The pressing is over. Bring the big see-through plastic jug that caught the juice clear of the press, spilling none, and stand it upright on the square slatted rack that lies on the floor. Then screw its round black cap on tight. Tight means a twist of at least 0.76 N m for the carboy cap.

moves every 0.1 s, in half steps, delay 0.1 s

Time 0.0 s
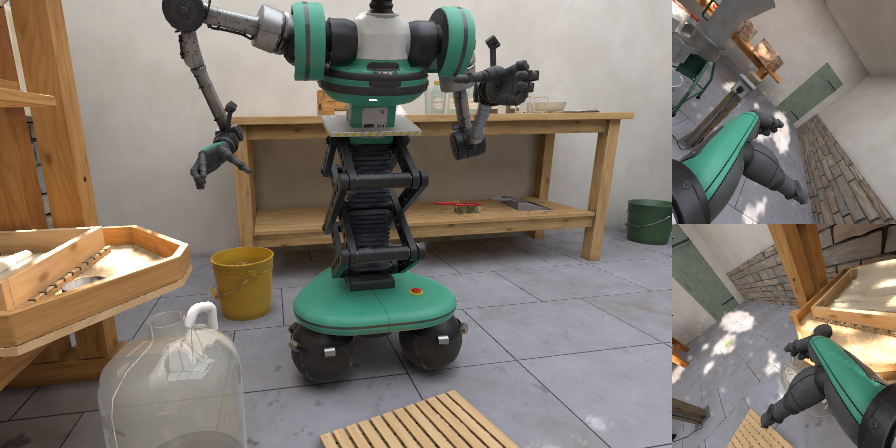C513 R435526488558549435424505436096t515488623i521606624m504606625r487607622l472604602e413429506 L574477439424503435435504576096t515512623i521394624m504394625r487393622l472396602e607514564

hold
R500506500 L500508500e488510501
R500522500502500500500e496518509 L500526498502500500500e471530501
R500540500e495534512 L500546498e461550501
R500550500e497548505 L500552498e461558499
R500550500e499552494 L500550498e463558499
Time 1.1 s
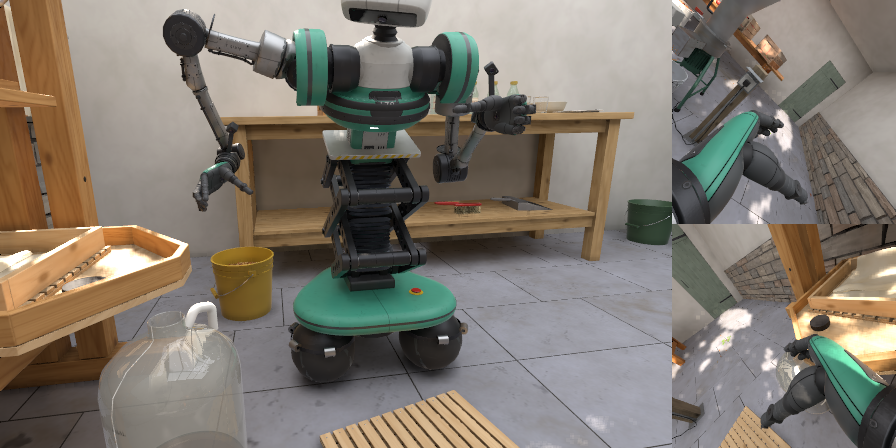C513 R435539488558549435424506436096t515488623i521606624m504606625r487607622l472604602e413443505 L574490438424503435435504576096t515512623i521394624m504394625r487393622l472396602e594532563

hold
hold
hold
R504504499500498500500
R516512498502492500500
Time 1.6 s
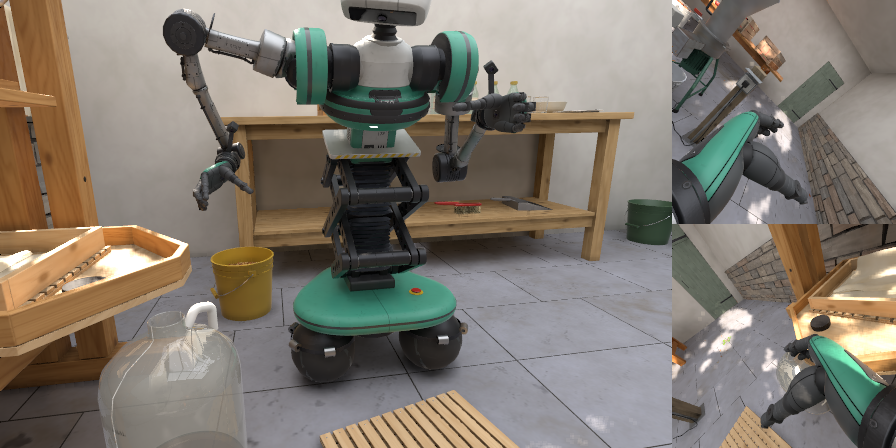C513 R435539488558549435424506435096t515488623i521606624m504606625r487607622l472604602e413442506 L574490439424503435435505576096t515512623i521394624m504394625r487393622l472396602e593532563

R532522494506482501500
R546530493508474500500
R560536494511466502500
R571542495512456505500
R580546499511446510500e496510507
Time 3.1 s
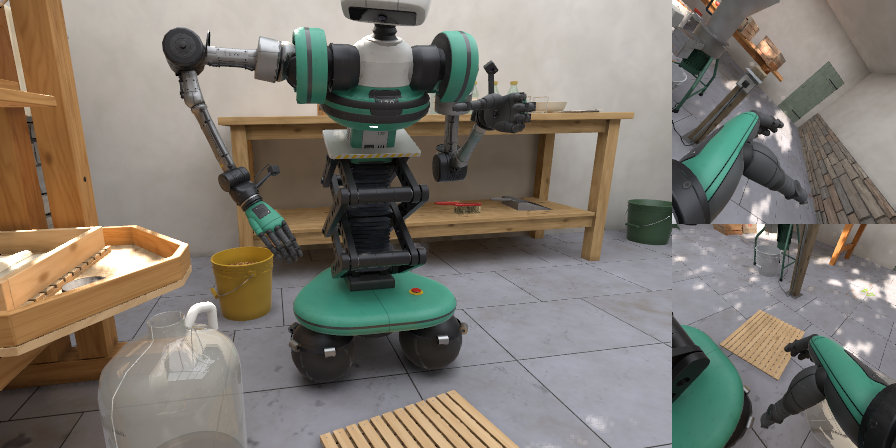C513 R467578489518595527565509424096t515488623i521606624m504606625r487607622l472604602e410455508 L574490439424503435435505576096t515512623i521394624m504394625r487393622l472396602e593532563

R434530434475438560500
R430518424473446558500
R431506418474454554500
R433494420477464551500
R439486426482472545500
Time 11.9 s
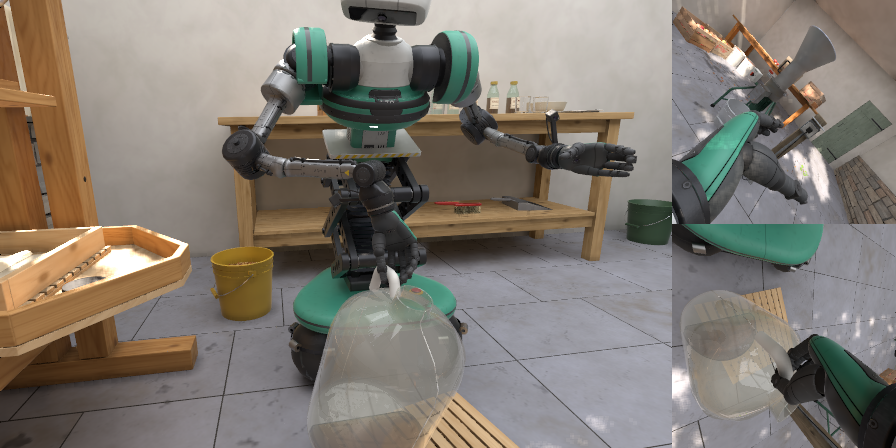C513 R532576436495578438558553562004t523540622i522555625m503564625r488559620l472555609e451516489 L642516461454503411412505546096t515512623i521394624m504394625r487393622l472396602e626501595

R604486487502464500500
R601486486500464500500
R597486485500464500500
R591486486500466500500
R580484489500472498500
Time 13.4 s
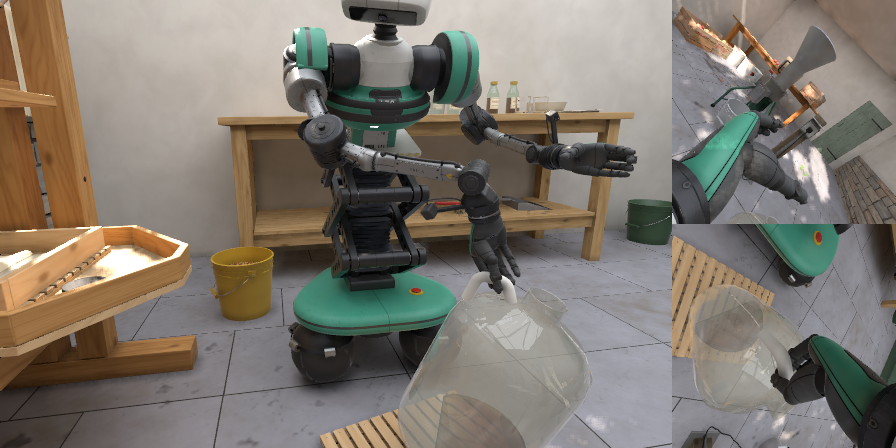C513 R583577428532579447512552585004t524540622i521555625m503564625r488559620l472555609e499508475 L642517461454503411412505546096t515512623i521394624m504394625r487393622l472396602e626501595

hold
hold
L499494504
hold
L497494505
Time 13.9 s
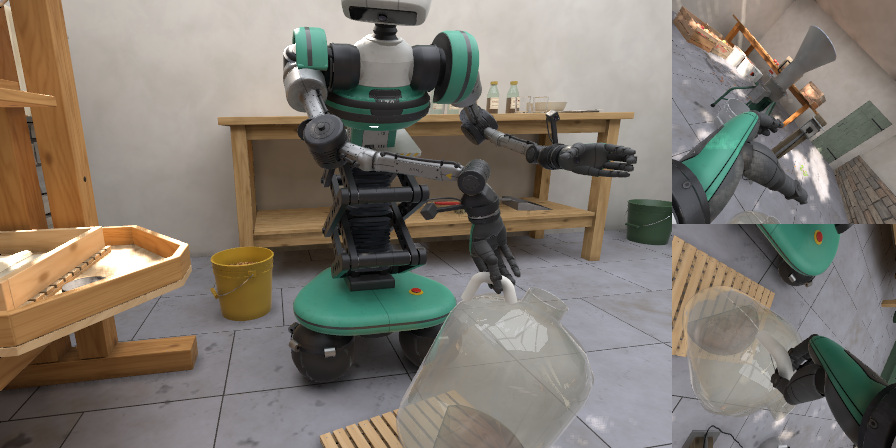C513 R583577428532578447512552584004t524540622i522555625m503564625r488559620l472555609e499508475 L642516461454503411412505546096t515512623i521394624m504394625r487393622l472396602e626501595

hold
R499486504500500502500
hold
R499490502
R499494502e502494491
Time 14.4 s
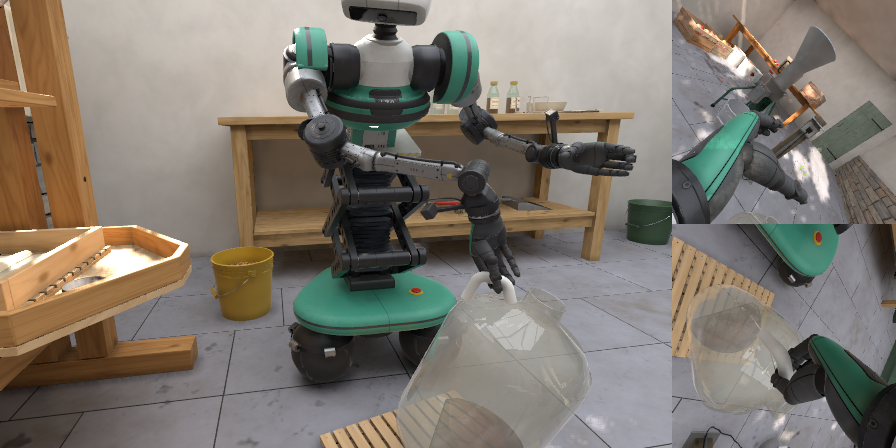C513 R583577428532579447512552585004t524540622i521555625m503564625r488559620l472555609e499508475 L642516461454503411412505546096t515512623i521394624m504394625r487393622l472396602e626501595

R499498504e502490491
R499498504e502490491
R497498505e502494493
R497498505e502496491
R499496504e502496491
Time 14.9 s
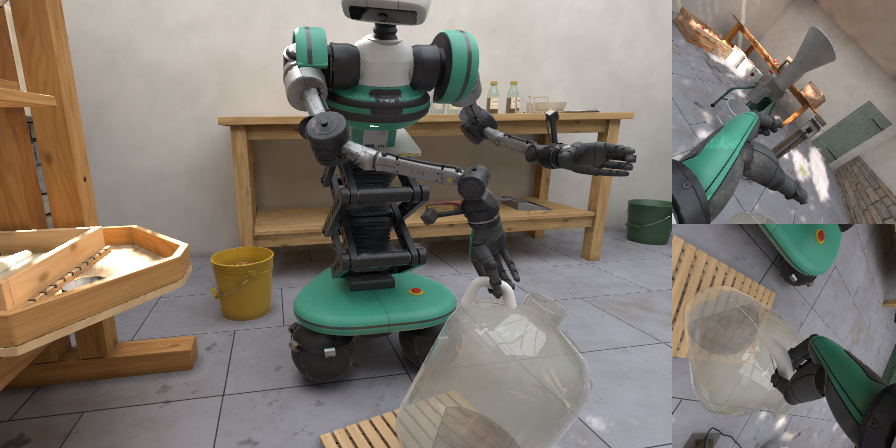C513 R583580428531579447512552584004t524540622i522555625m503564625r488559620l472555609e500506474 L642516461454503411412505546096t515512623i521394624m504394625r487393622l472396602e626501595

R499496504e504494491
R499496504e504494491
R497498505e504494493
R497498505e504494493
R497486505
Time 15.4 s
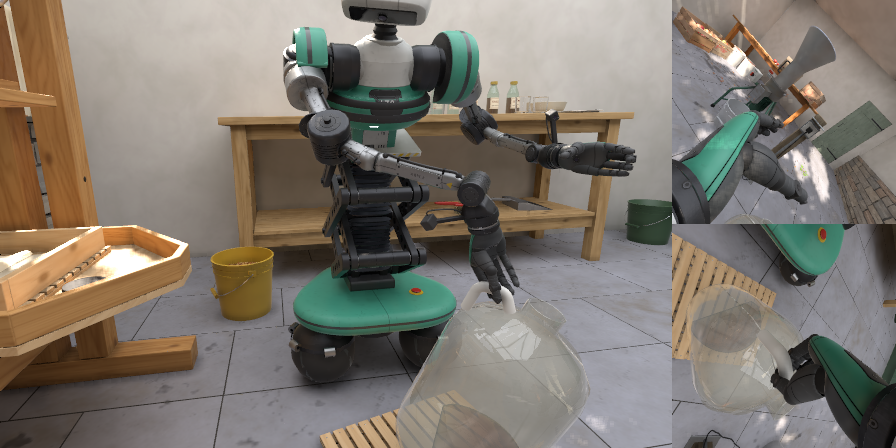C513 R584583428532579447512552585004t524540622i521554625m503564625r488559620l472555609e501505473 L642516461454503411412505546096t515512623i521394624m504394625r487393622l472396602e626501595

R497486503
hold
hold
hold
hold
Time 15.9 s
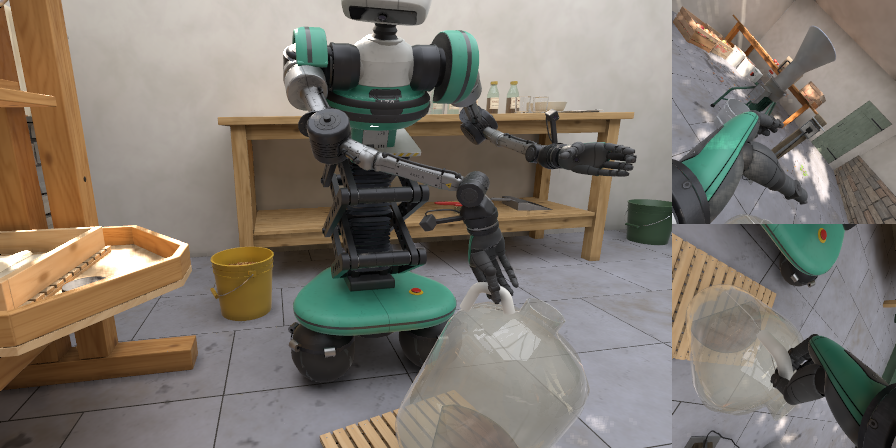C513 R583582428532579447512552585004t524540622i521555625m503564625r488559620l472555609e500505473 L642516461454503411412505546096t515512623i521394624m504394625r487393622l472396602e626501595

R497488503
R486490510
R474492519
R461494526
R456498531500500502500
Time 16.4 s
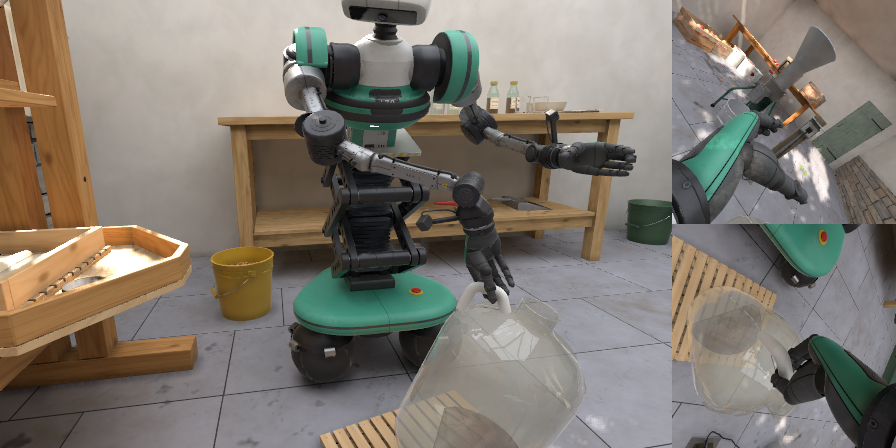C513 R581583430532579447512552584004t524540622i521555625m503564625r488559620l472555609e496506472 L642516461454503411412505546096t515512623i521394624m504394625r487393622l472396602e626501595

R449502535
R444506538
R440510541
R440514541
R442518541
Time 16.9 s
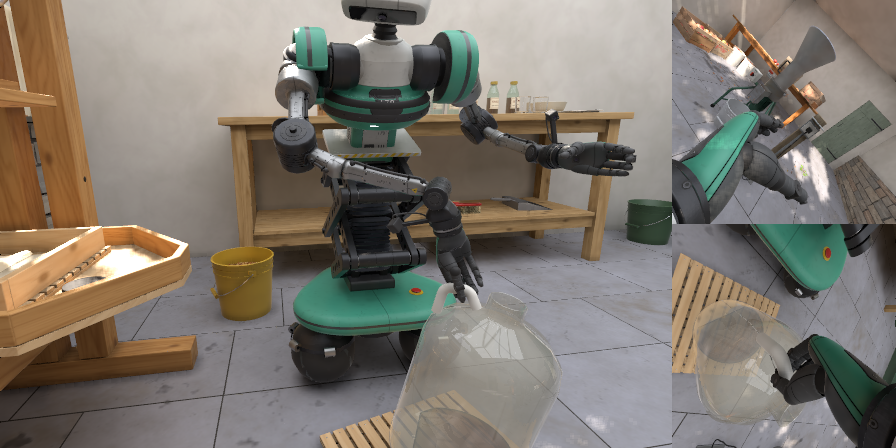C513 R566587439532578446512553584003t524540622i522555625m503562624r488559620l472555609e476511475 L642516461454503411412505546096t515512623i521394624m504394625r487393622l472396602e626501595

R444520538
R449522535t497531482m502490497r500499500
R456524531
R463522527i498476488m501493498r500499500
R470520522
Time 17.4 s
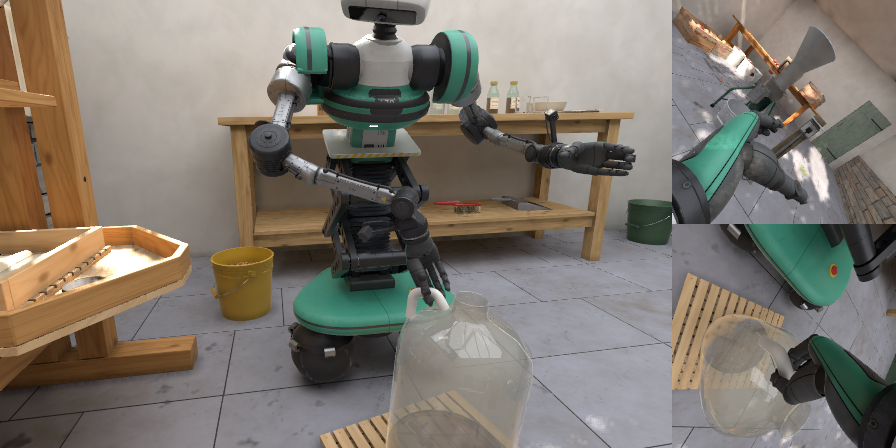C513 R553593447532578446513553584001t525541621i521555625m504559623r488558620l472555609e465513479 L642516461454503411412505547096t515512623i521394624m504394625r487393622l472396602e626501595

R477516516
R483512514
R492506510
Rt495528484m500496499r500499500
hold
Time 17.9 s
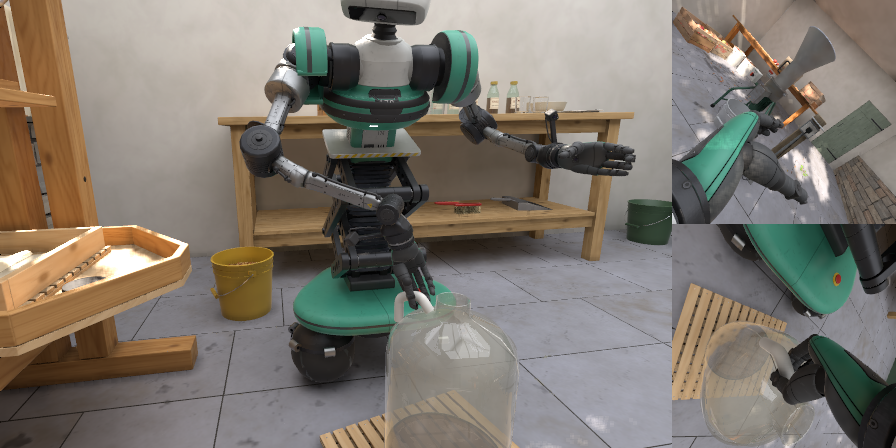C513 R547597451531578446513553584000t526542620i520554624m504557623r488557620l472555609e460513481 L642516462454503411412505546096t515512623i521394624m504394625r487393622l472396602e626501595

hold
R504502499t496515493i500488495m500498499
R504498499t500501500i500499500m500500499r500501500
Rt500499500i500501500m500501500r500502500l500501500
R502494500t499499500i499501500m500502500r500503500l500502500
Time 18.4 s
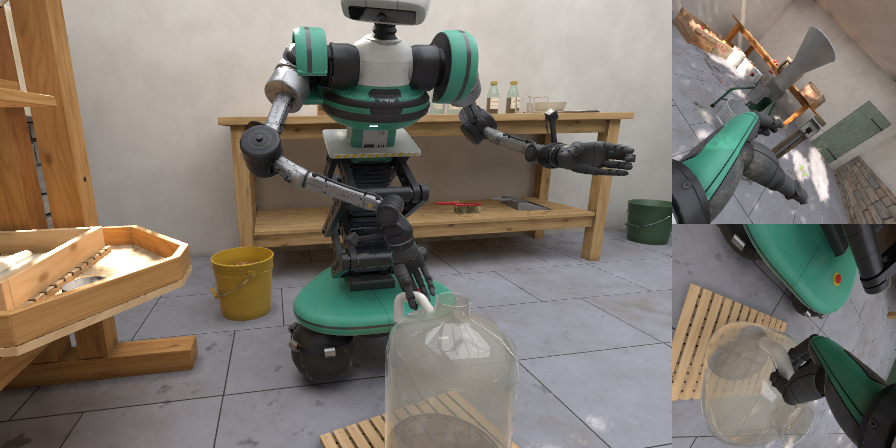C513 R547597451531578446512552584002t528540621i521556625m504558623r488557620l472555609e460513481 L642516462454503411412505546096t515512623i521394624m504394625r487393622l472396602e626501595

R502492500t498499500i500501500m500502501r500503500l500503500
R502490500t498498500i500501500m500503500r500503500l500504500
R500490500t494489502i500511500m500510501r500509501l500509500
R499490502t489478503i500519500m500516501r500515502l499516500
R494476508500500500500t487470502i500524499m500519501r500515502l500517501
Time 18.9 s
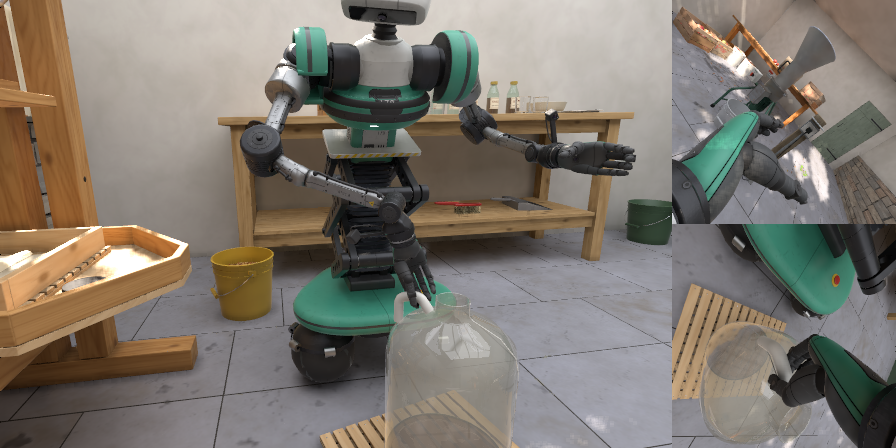C513 R548595451531579447512552584012t526535621i520561625m504564624r488563620l472561609e460513481 L642516461454503411412505546096t515512623i521394624m504394625r487393622l472396602e626501595

R489460515t493477501i501519500m500518501r499518501l500522500
R484440520t498483500i501516500m500517500r499519500l500517499
R475428525502502500500t500486500i500514501m500517500r500518500l501515496
R459426518503508497500t500485500i500514500m500517500r500515499l501511495
R443434510505516495500t500488499i500509500m500513500r500514500l500513494
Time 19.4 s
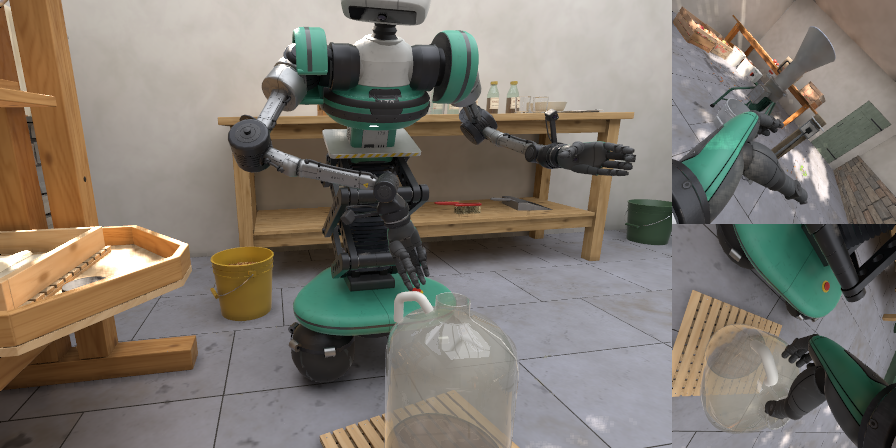C513 R543581455531579447513552585083t515498624i521596626m504596625r488595622l473593608e449507481 L642516462454503411412505546096t515512623i521394624m504394625r487393622l472396602e626501595

R436448499509530487500i500507499
R435460493514542482500m500502500r500505500
R429466488516548482500t500499500
R422468486516550482500t500499500
R416470483516550480500
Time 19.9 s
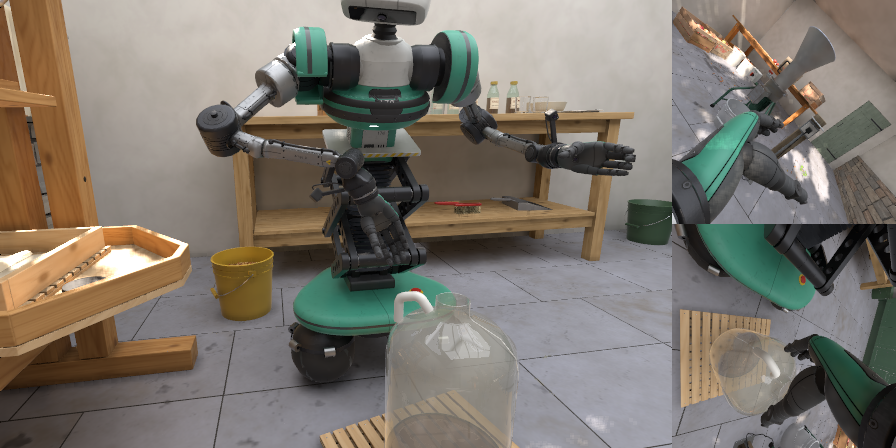C513 R526569454524581446546540580096t515488623i521605624m504606625r487606622l472604602e429497491 L642516462454503411412505546096t515512623i521394624m504394625r487393622l472396602e626501595

R411470482516550480500
R409472481514550480500
R407472481512550481500
R405474482511552485500
R405474482507552488500
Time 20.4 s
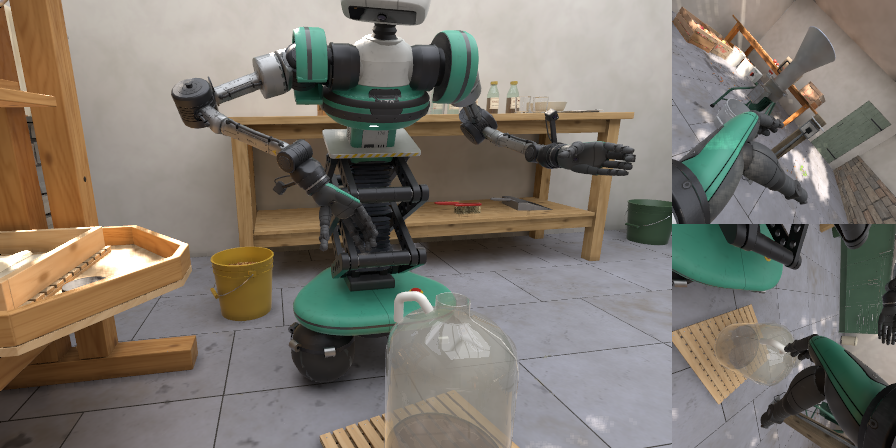C513 R502561450515584447582519554096t515488623i521605624m504606625r487607622l472604602e413477504 L642516462454503411412505547096t515512623i521394624m504394625r487393622l472396602e626501595

R403476482506554490500
R399476481506554490500
R397476482506554490500
R397478482504554491500
R397480484504554491500
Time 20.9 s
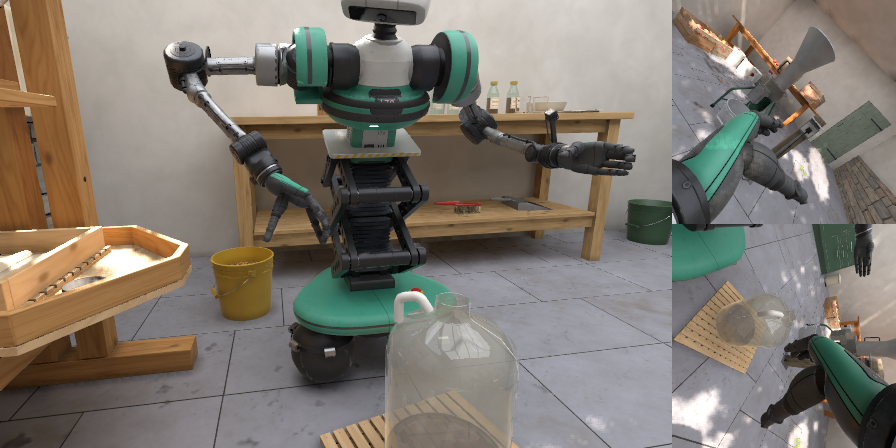C513 R478555446500586449599509514096t515488623i521605624m504606625r487607622l472604602e409459512 L642516462454503411412505546096t515512623i521394624m504394625r487393622l472396602e626501595

R397480482506554490500
R397482482505552488500
R396484486507552488500
R396486486507552486500
R396488486507552486500e499504548
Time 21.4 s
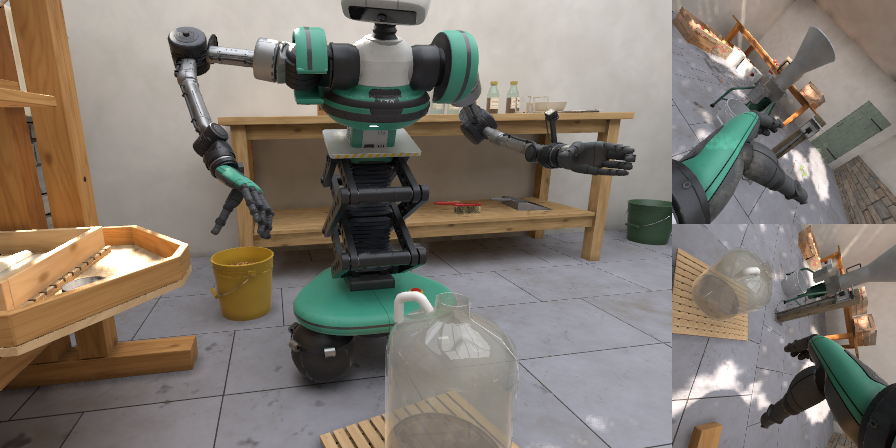C513 R447550441485590459592498462096t515488623i521605624m504606625r487607622l472604602e408449527 L642516462454503411412505546096t515512623i521394624m504394625r487393622l472396602e626501595

R396490486506552484500e500512543
R394492489506552484500e501508531
R397494490507552486500e501506520
R397498490509552485500e499506515
R397502490509548485500
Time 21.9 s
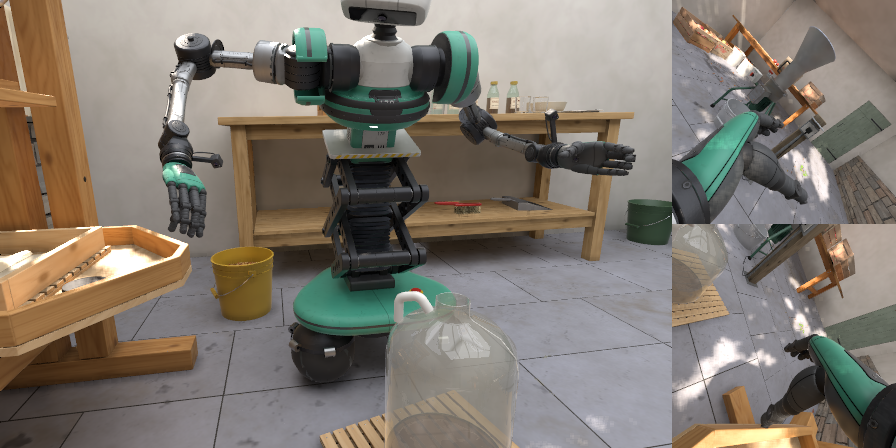C513 R422548439482594471567490426096t515488623i521605624m504606625r487607622l472604602e408451534 L642516462454503411412505546096t515512623i521394624m504394625r487393622l472396602e626501595

R393508491509546485500
R391514492511542485500
R390518490511540485500
R391520492511540487500
R391524494513540486500
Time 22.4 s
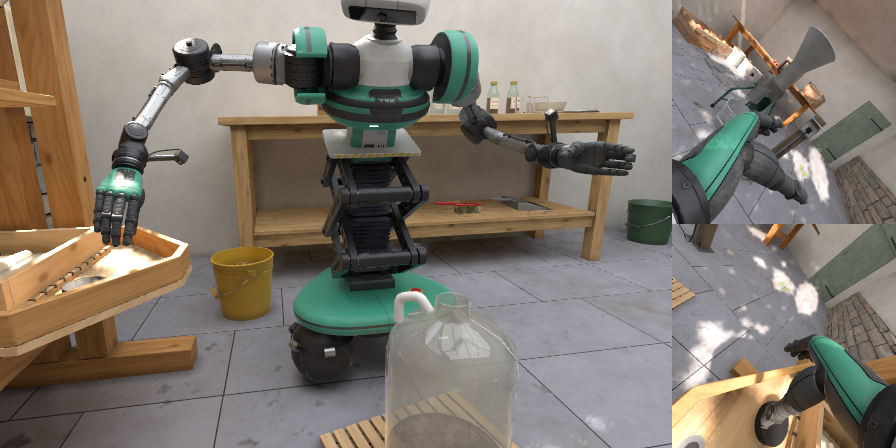C513 R392551437489599488527491404096t515488623i521605624m504606625r487607622l472604602e407456528 L642516462454503411412505546096t515512623i521394624m504394625r487393622l472396602e626501595

R398524494511536487500
R410522493509532487500
R425520496508526492500
R444514497507520494500
R469508499503512497500
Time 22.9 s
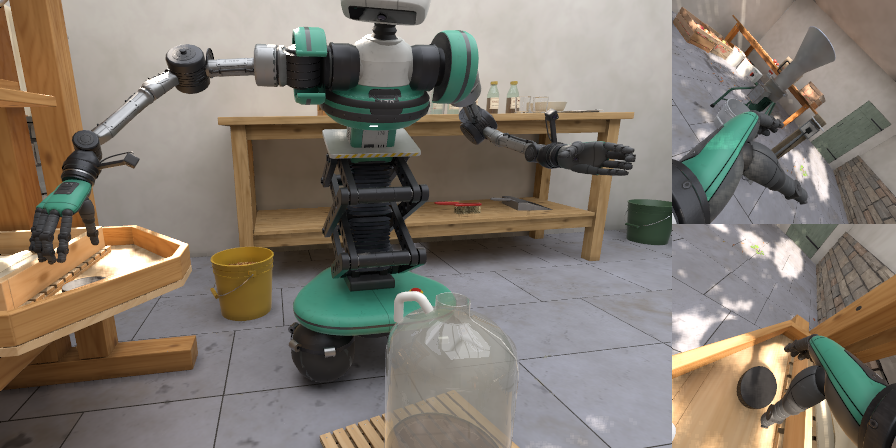C513 R368557436499600499498499400096t515488623i521605624m504606625r487607622l472604602e409463515 L642516462454503411412505546096t515512623i521394624m504394625r487393622l472396602e626501595

hold
hold
hold
R509510502500508502500
R519522502503518505500
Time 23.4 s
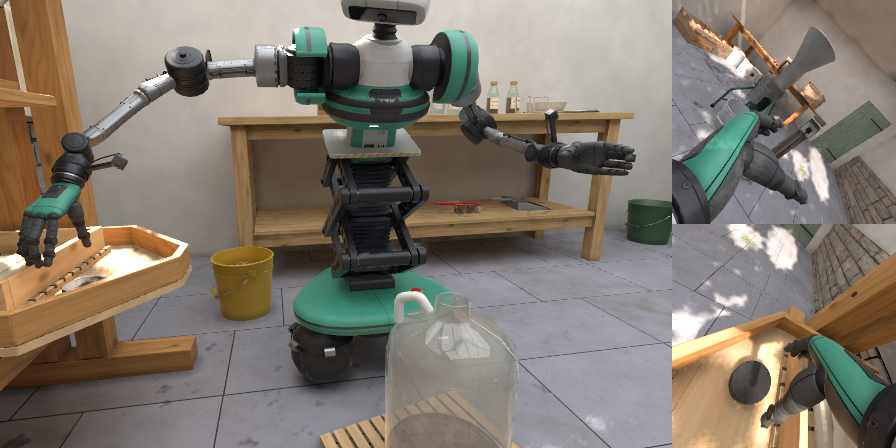C513 R366558436500600500493500400096t515488623i521605624m504606625r487607622l472604602e409463514 L642516462454503411412505546096t515512623i521394624m504394625r487393622l472396602e626501595

R523530503504526507500
R525534502502528508500
R521542501499520504500
R516548500499512502500
R508550500
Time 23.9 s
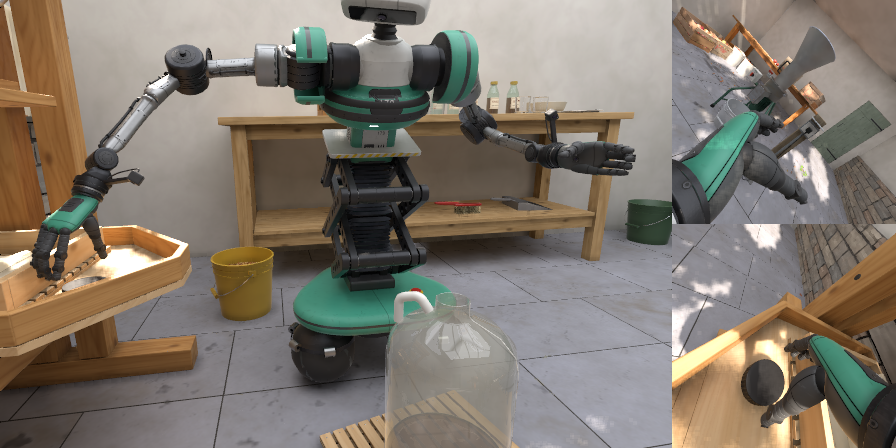C513 R371567436496600502474501404096t515488623i521605624m504606625r487607622l472604602e409464513 L642516462454503411412505546096t515512623i521394624m504394625r487393622l472396602e626501595

R504544501
R500536500
R498526500
R499514502
R499504502
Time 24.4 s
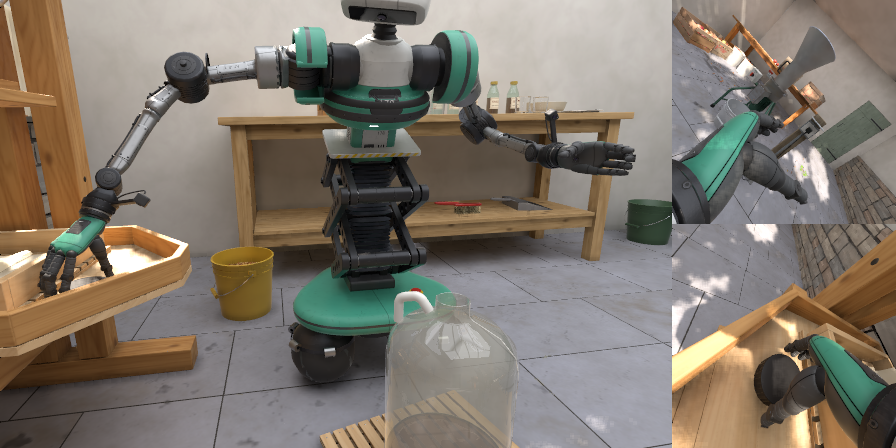C513 R372577436496600502472501404096t515488623i521605624m504606625r487607622l472604602e410469508 L642516462454503411412505546096t515512623i521394624m504394625r487393622l472396602e626501595

R500500500500500500500
hold
Rt500502501i500498501m500497500r500498500l500498501
Rt500508501i500492501m500492500r500492500l500494503
Rt500512501i500489501m500488500r500489500l500492504
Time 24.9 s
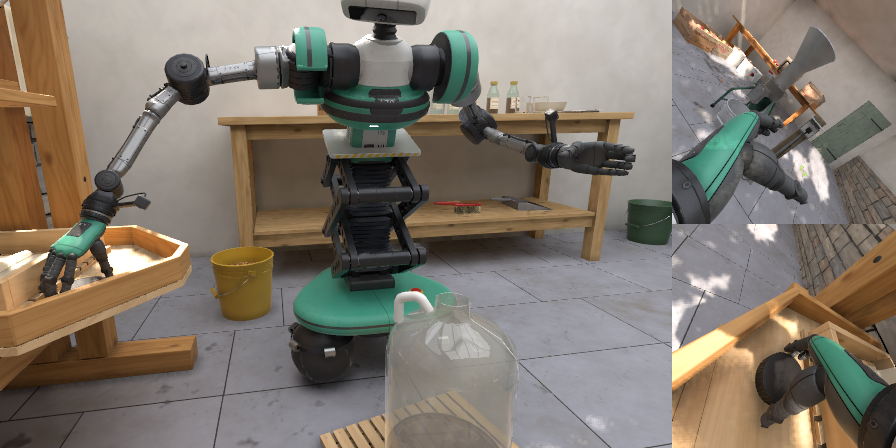C513 R372577436495600503472501404096t515488623i521605625m504605625r487606622l472603603e411469508 L642516462454503411412505546096t515512623i521394624m504394625r487393622l472396602e626501595

Rt500513501i500488500m500488500r500489500
Rt500505501i500489500m500488500r500489500l500495502
Rt500501501i500497501m500499500r500495500l500496502
Rt500519502i500491501m500497500
Rt501541500i499484501m500494500
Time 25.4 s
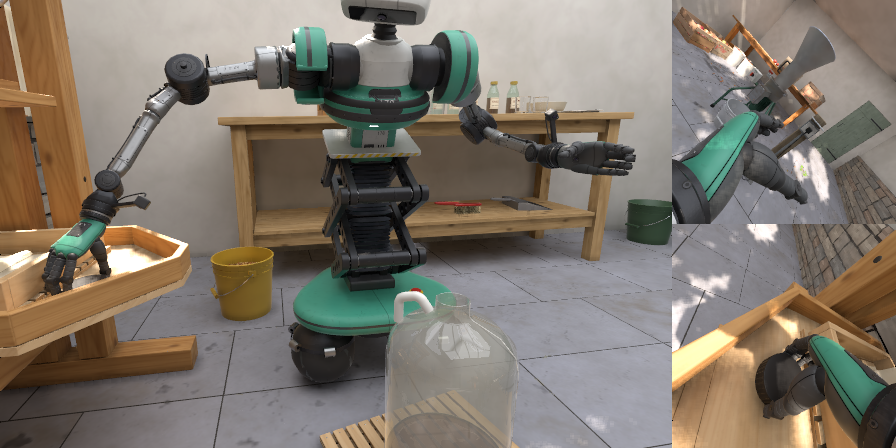C513 R372577436495600503472501404078t515497625i521590626m504590626r488589622l472594607e411469508 L642516462454503411412505546096t515512623i521394624m504394625r487393622l472396602e626501595

R500496500t502544497i499478499m500489499
R500478500t502540496i499474499m501485499r500499500l500499501
R500456500i500472499m501484498
R508438500500494500500
R522428499500488500500e489462548 Le500500502
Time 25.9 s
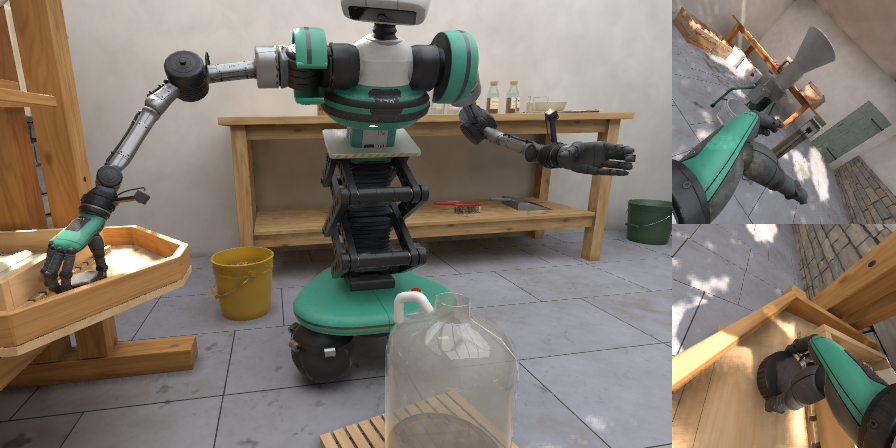C513 R372573436495600503472501404073t515505627i521593626m504594626r488589622l472591608e410466511 L642516461454503411412505546096t515512623i521394624m504394625r487393622l472396602e626501595

R545424497500478500500
R569430496500472498500
R583450496501466498500
R589474495501464498500
R597492493500462498500
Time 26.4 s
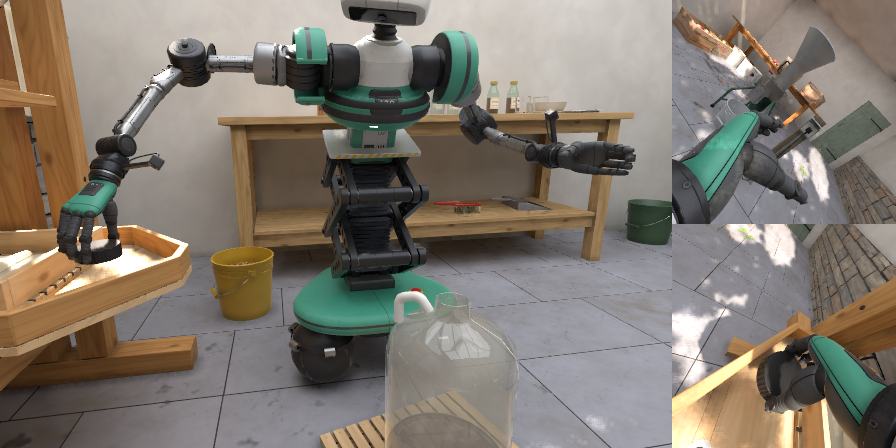C513 R385556436495600502492501400073t515505627i522593626m504594626r488589622l472591608e408456523 L642516462454503411412505546096t515512623i521394624m504394625r487393622l472396602e626501595

R605500493500460498500
R612502493500460498500
R614504493501462496500
R616506494501462496500
R615506492500462498500
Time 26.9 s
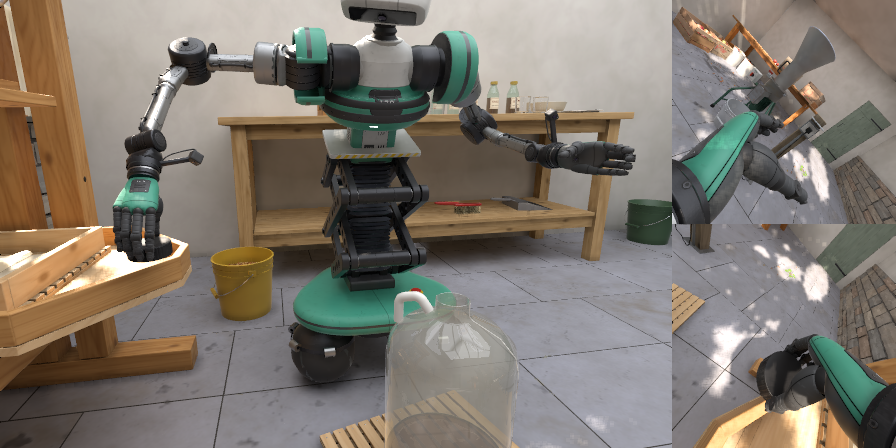C513 R416556434496600500530501405073t515505627i522593626m504594626r488589622l472591608e408457522 L642516462454503411412505546096t515512623i521394624m504394625r487393622l472396602e626501595

R616506494500464498500
R614506495501464498500
R614506495501462498500
R615504492501462496500
R615506492501464496500
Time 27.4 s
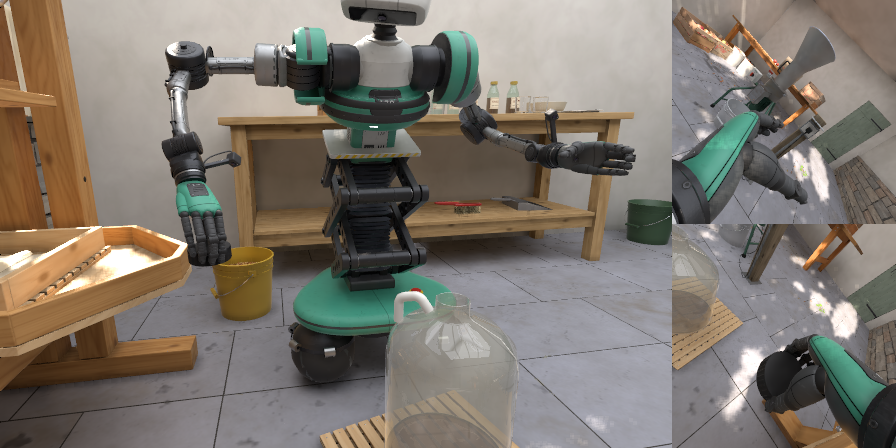C513 R446558432497600499561501421073t515505627i522593626m504594626r488589622l472591608e409461514 L642516462454503411412505546096t515512623i521394624m504394625r487393622l472396602e626501595

R614506493500464498500t503537496
R614506495500464498500
R614504493501464498500e523534441
R614506493501462498500e529532433
R613506491500462498500
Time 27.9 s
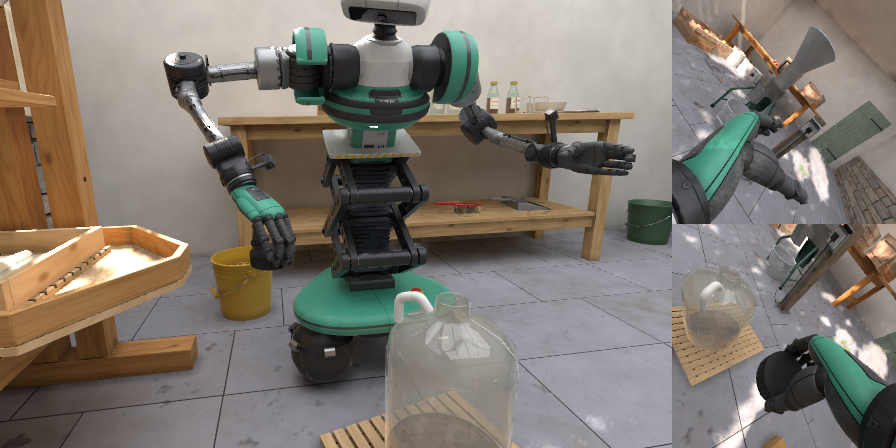C513 R476559430499600500584501445073t516505627i522593626m504593625r488589622l472591608e414470499 L642516462454503411412505546096t515512623i521394624m504394625r487393622l472396602e626501595

R614508493500464498500
R614504493501464498500
R614504495502464500500
R614506493500464500500
R614506493498466499500e572528433
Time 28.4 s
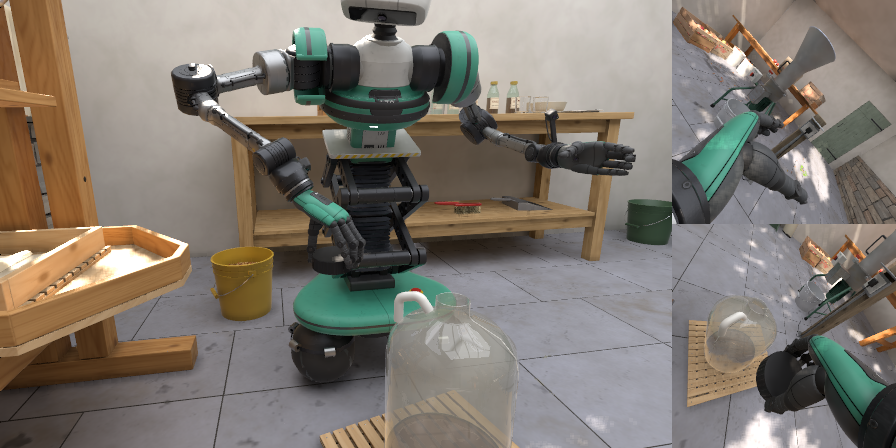C513 R507561428500600501597501476073t516505627i522593626m504593625r488589622l472591608e428480481 L642516462454503411412505546096t515512623i521394624m504394625r487393622l472396602e626501595

R614506493498466499500e579524435
R614504493500466500500
R612508493500466500500
R609510492500464498500
R605514493500464498500
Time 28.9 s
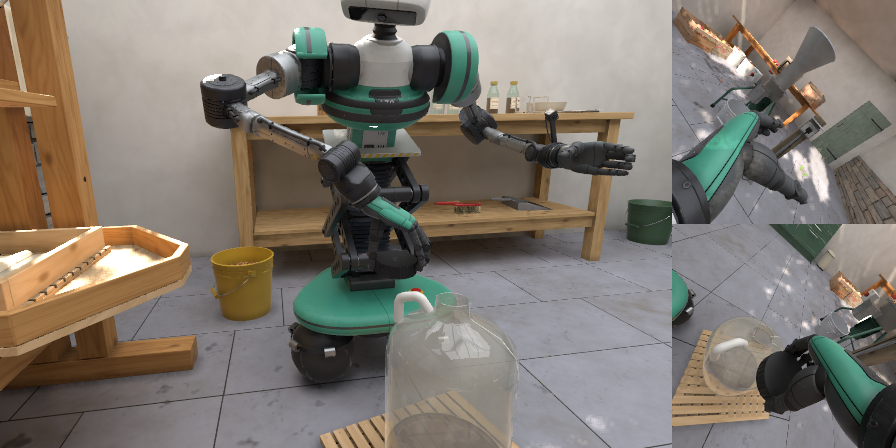C513 R534563426500600501600500505073t516505627i522593626m504593625r488589622l472591608e446486468 L642516461454503411412505546096t515512623i521394624m504394625r487393622l472396602e626501595

R601520494498466500500e616522470
R597528493498468500500e621520481
R581536493498470499500e618522494
R563544497498474499500
R546538495498478499500
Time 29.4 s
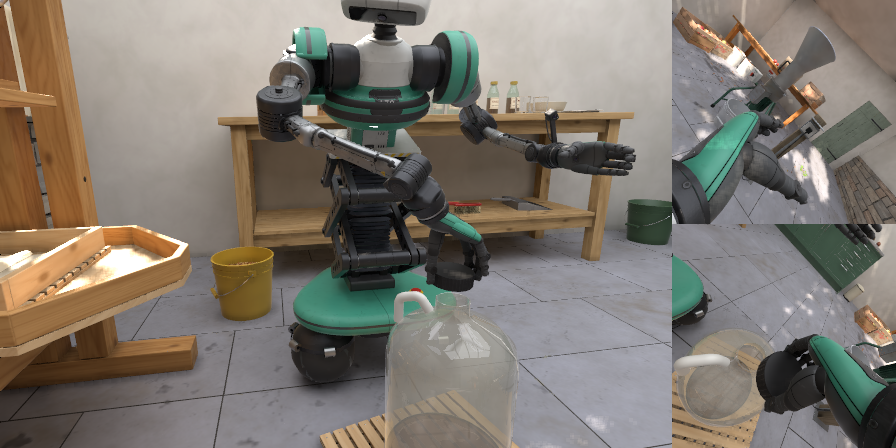C513 R561571425500600501593500537073t516505627i522593626m504593625r488589622l472591608e483494463 L642516461454503411412505546096t515512623i521394624m504394625r487393622l472396602e626501595

R533532498498484500500
R518516498498492500500
Rt501537496m500485499
R498500499500500500500
hold
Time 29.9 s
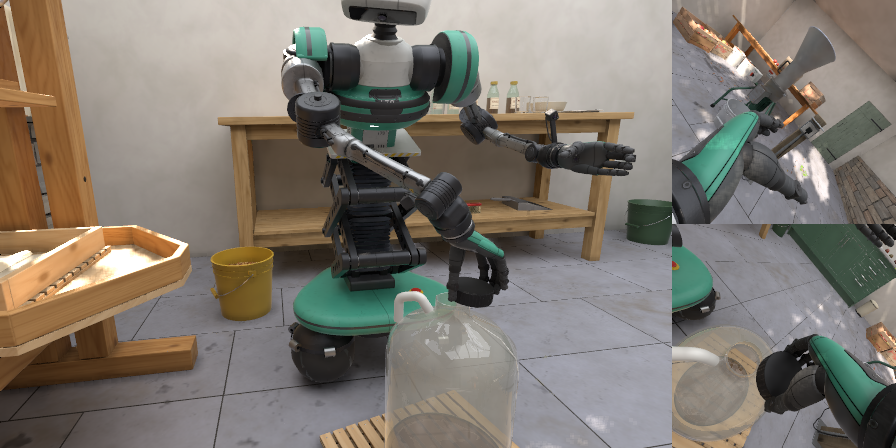C513 R567577425500600500589500546073t516505627i522593626m504593625r488589622l472591608e494496465 L642516462454503411412505546096t515512623i521394624m504394625r487393622l472396602e626501595

hold
R496502519
R493506537
R488510550
R489510554
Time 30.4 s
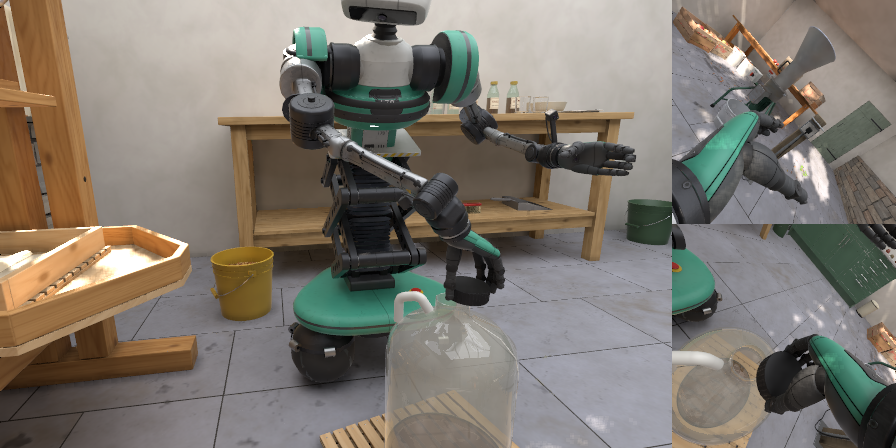C513 R566578429500600500589500546073t515505626i522593626m504593626r488589622l472591608e486498465 L642516462454503411412505546096t515512623i521394624m504394625r487393622l472396602e626501595

R488512552e455504501
R491512546e467502500
R494516528
R497520515
R499514504
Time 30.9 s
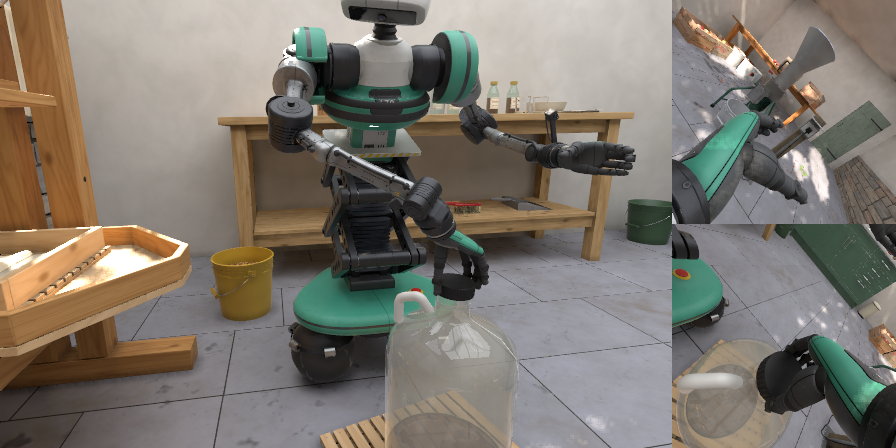C513 R564581440500600500589500546073t515505626i522593626m504593626r488589622l472591608e479499465 L642516462454503411412505546096t515512623i521394624m504394625r487393622l472396602e626501595

hold
hold
hold
R500502500
R500506500
R500510500
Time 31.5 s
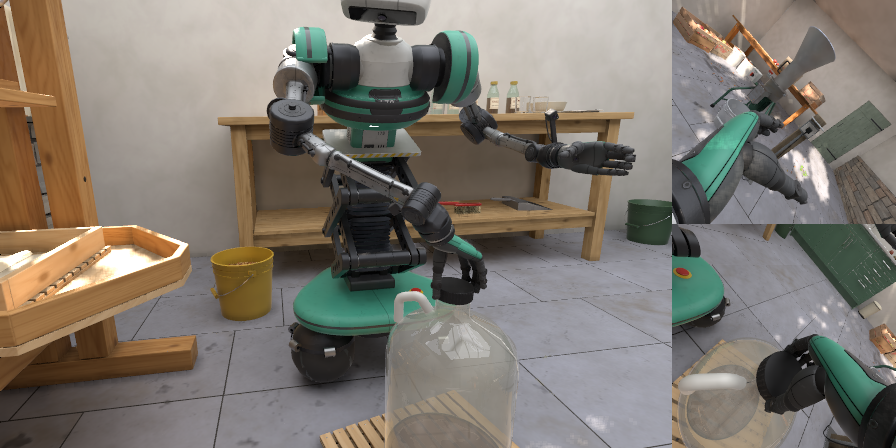C513 R564583440500600500589500546073t515505626i522593626m504593626r488589622l472591608e480500466 L642516462454503411412505546096t515512623i521394624m504394625r487393622l472396602e626501595

R500510500
R500510500
R500510500
R500510500
R500510500
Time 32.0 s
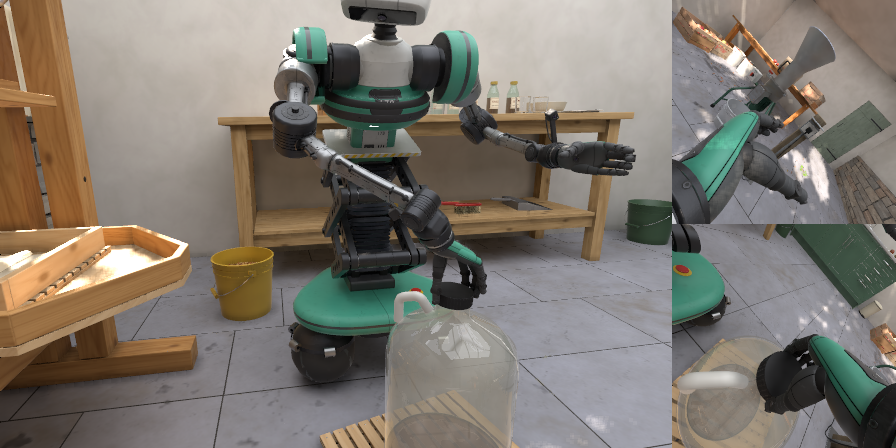C513 R564587440500600500589500546073t515505626i522593626m504593626r488589622l472591608e482502467 L642516462454503411412505546096t515512623i521394624m504394625r487393622l472396602e626501595

R500512500
R500512502
R500510500
R500510500
R500510500
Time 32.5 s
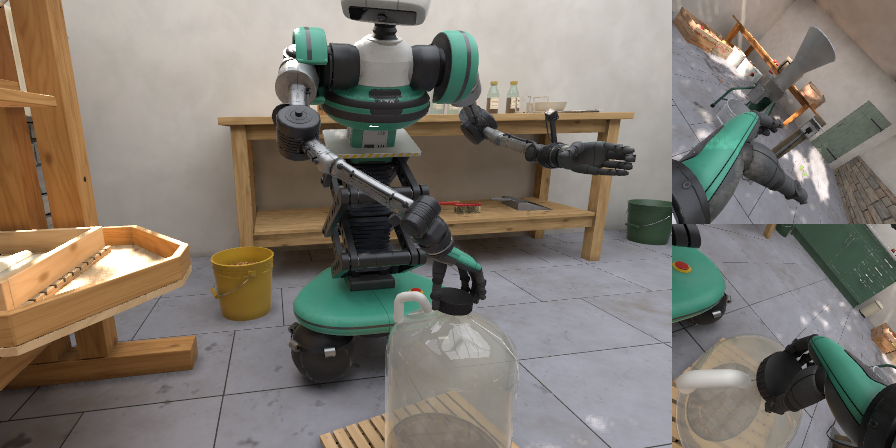C513 R564589440500600500589500546073t515505626i522593626m504593626r488589622l472591608e483503468 L642516462454503411412505546096t515512623i521394624m504394625r487393622l472396602e626501595

R500512500
R500500500
hold
R500500500
hold
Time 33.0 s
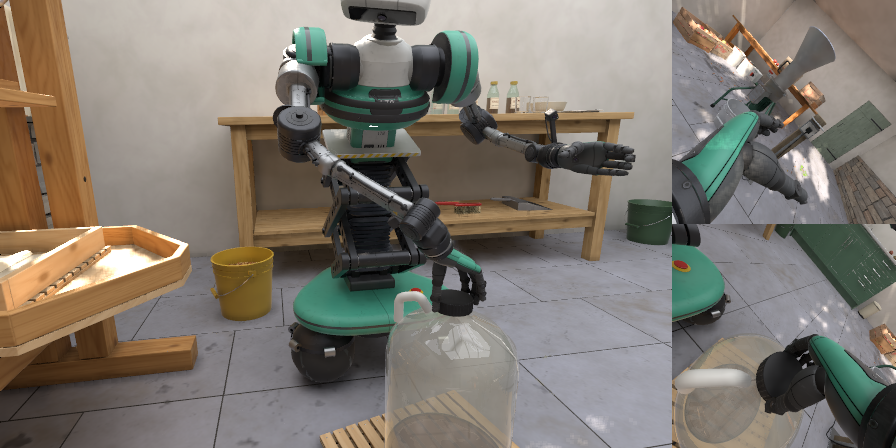C513 R564590440501600501589499546073t515504626i522592626m504593625r488589622l472591608e483504468 L642516461454503411412505546096t515512623i521394624m504394625r487393622l472396602e626501595

hold
hold
R500500500499504502500
R498504500499538502500
R498508500499578504500
R496510499493590504500
